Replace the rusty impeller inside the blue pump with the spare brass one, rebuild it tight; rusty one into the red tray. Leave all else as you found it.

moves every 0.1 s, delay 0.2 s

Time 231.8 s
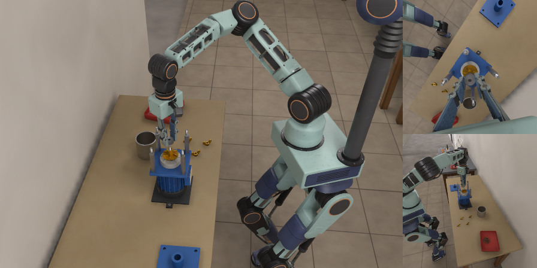C541 R468735513500600500431500427027e529656576

hold
hold
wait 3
R500503501
R500506501
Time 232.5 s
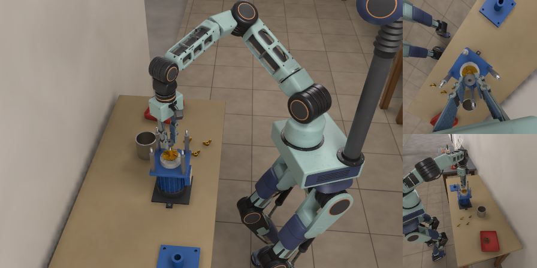C541 R468735513500600500431500428027e529657576

R500507501
R500506500
R500504500
hold
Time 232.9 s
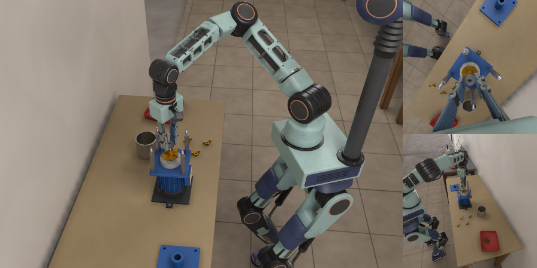C541 R468738513500600500431500428027e528657577

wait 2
R500502500
R500504500
R500505500
R500504500500503500500
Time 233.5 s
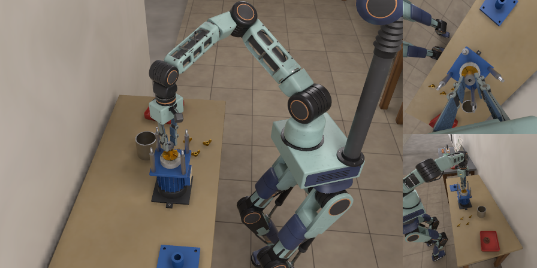C541 R468739513500600500431500428027e528658577

R500504500500517500500e501497498
R500504500500533500500e503491494
R500504501501545500500e505485490
R500504501501552500500e507482488
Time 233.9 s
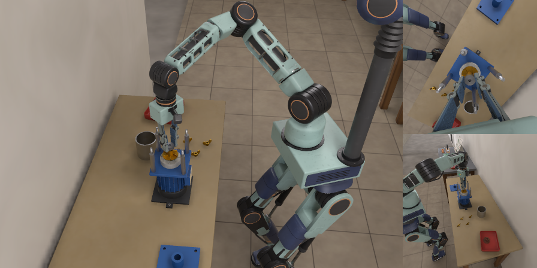C541 R468739513500600500424500436027e528657576

R500504501501554500500e507482486
R500504501501555500500e507481484
R500504501501555501500e508481483
R500504501501555501500e507482482
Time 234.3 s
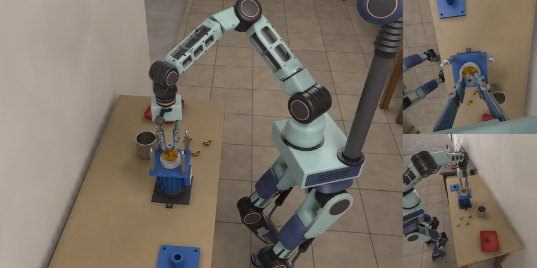C541 R468739513500600499401500513027e532648570

R500504501501554500500e507483481
R500504501501554500500e506484480
R500504501501554500500e506485480
R500504501501555500500e506486480
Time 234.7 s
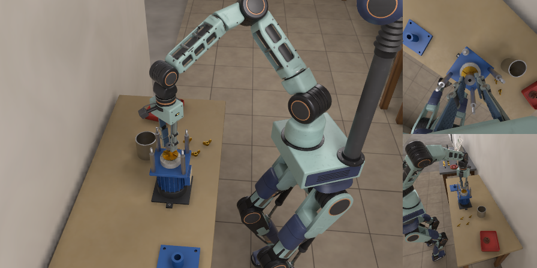C541 R468740513500600499442501581027e535640562

R500504501501555500500e505487480
R500504502502555500500e505489480
R500504502502555500500e504490480
R500504502501555500500e504491481
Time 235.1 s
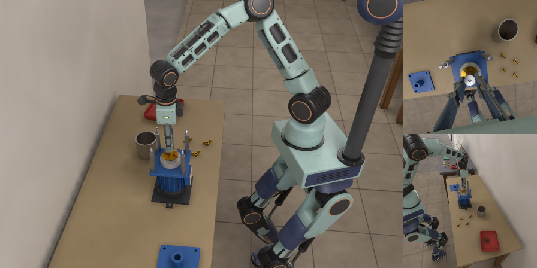C541 R468740513500600499519501598027e538635554

R500503502501555500500e504492481
R500503502501554500500
R500503502501555500500
R500503502502555500500e502495485
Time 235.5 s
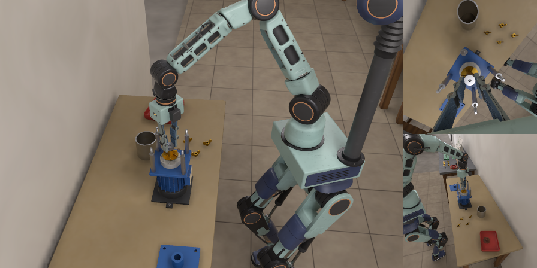C541 R468740513500600499585501553027e540631546

R500502502501555500500
R500501502501555500500
R500501502501555500500
R500500502501553500500e501497489
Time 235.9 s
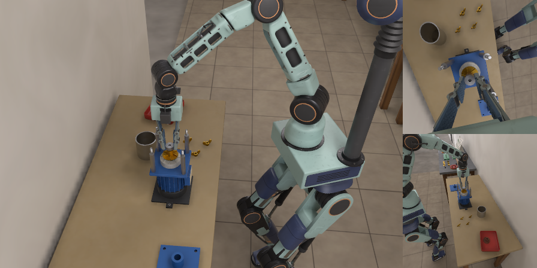C541 R468740513500600499597500474027e542629539

R500500502501547500500
R500500502501537500516
R500499502501521500500
hold
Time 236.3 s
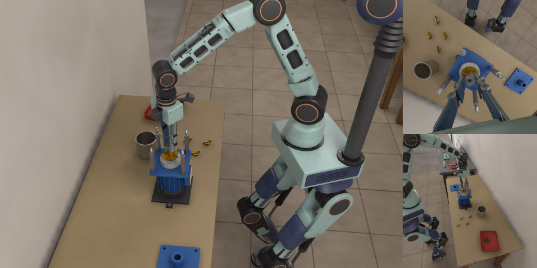C541 R468740513500600499555500417027e542627535

R500500500
R500500499500497500500
R500500500500483500500
R500500500500467500500
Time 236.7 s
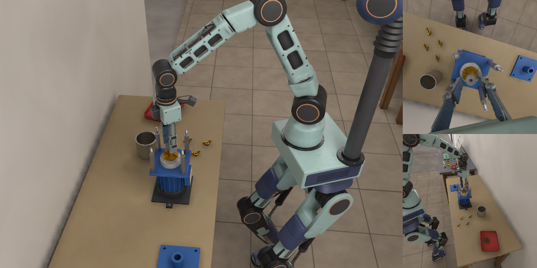C541 R468740513500600500544500410043e543627534

R500501500500455499500
R500501500500449499500
R500501500500447500500
R500500500499446500500e498504514
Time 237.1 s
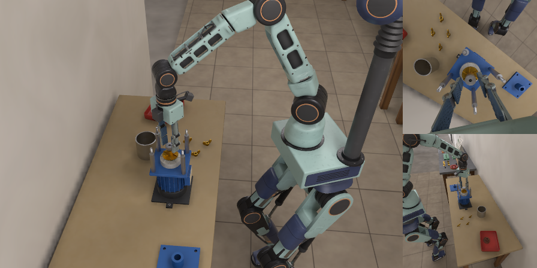C541 R468740513500600500578500438043e542628536

R500500500500446499500
R500500501500445499500
R500501499500446500500e496506516
R500500499499446500500
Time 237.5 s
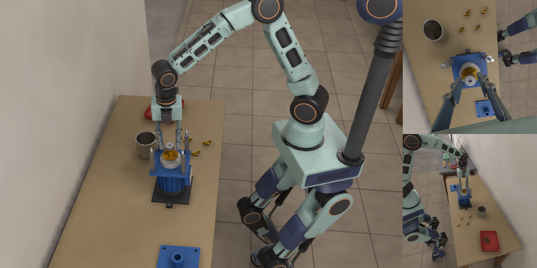C541 R468740513500600500599500514043e541629541

R500500500499447499500
R500500500500446499500e494508518
R500501500500447499500
R500501500500447500500
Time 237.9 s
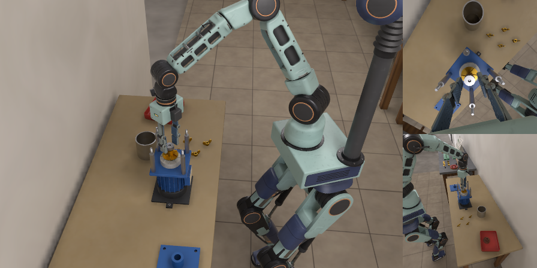C541 R468740513500600500549500587043e539633550

R500501500500446500500e495512519
R500500500500446499500
R500500500499447499500
R500501499499446499500e492515520
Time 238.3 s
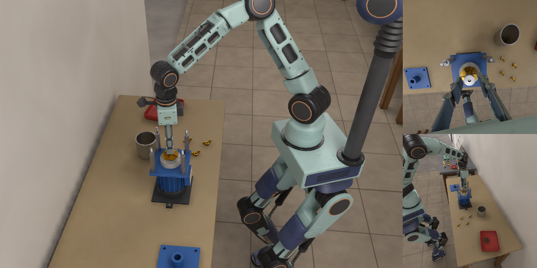C541 R468740513500600500470500595043e537638558

R500501500500446499500
R500500500500447500500e492518519
R500500499500446500500
R500501500500447499500
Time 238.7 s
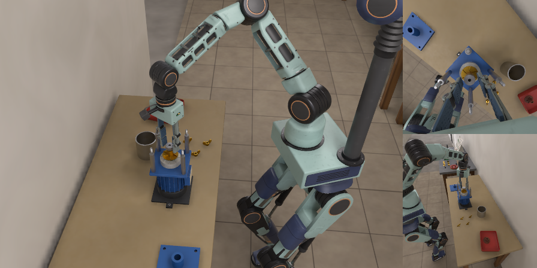C541 R468740513500600500415500552043e534642565

R500501499500446499500e491520516
R500500500499446499500
R500500500499447499500
R500500500500446500500e493520512
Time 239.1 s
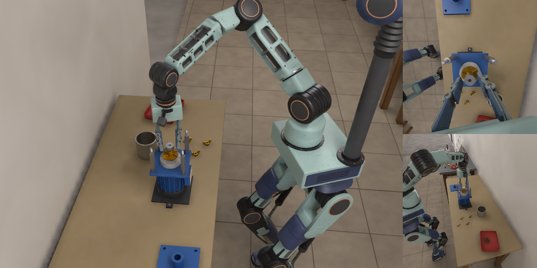C541 R468740513500600500407500464043e530653574

R500500500500446500500
R500501500500446499500
R500501499500446499500e492520509
R500500499500448500500
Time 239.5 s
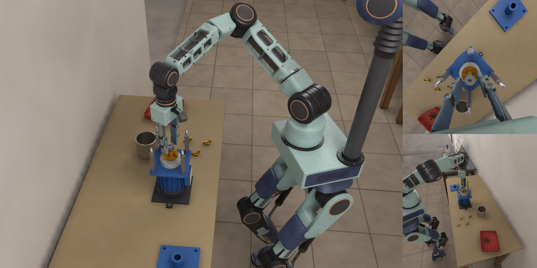C541 R468740514500600500462500407043e527661578

R500500500500454500500
R500500500500463500500e495514505
R500500499500479499500
hold
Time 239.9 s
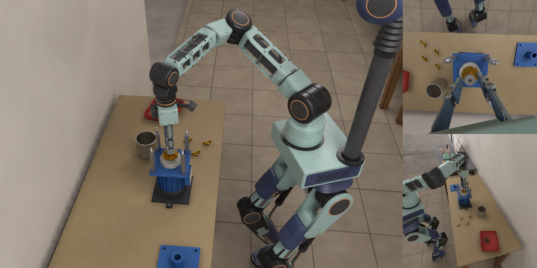C541 R468740513500600500533500406043e524668581

R500500500500500500500
R500500501500500500469
hold
hold
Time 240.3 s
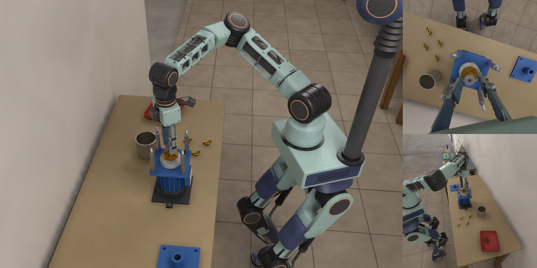C541 R468740513500600500544500410043e524669581

hold
hold
hold
hold
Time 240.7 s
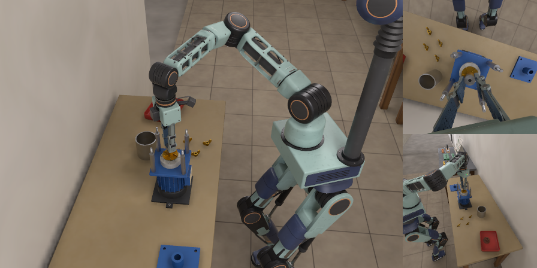C541 R468740513500600500545500411027e524669581

hold
R500500500500517501500
R500501500500536501500
R500501500500547501500e506485495
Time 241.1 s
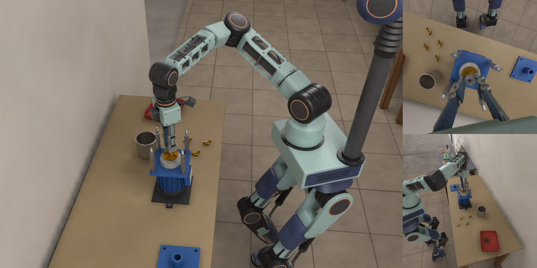C541 R468740513500600500542500409027e524669581

R500501500500550501500
R500501500501553501500
R500501500501553501500e507481491
R500501501501554501500
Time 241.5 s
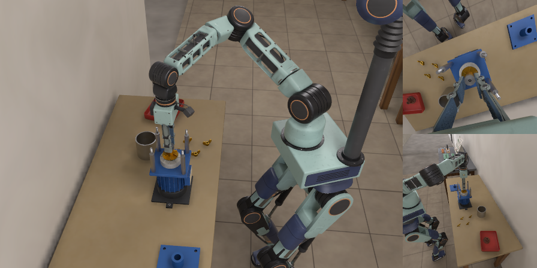C541 R468740513500600500462500407027e527660578

R500501501501553500500
R500501501501554501500e508481487
R500501501501554501500
R500501501501555500500
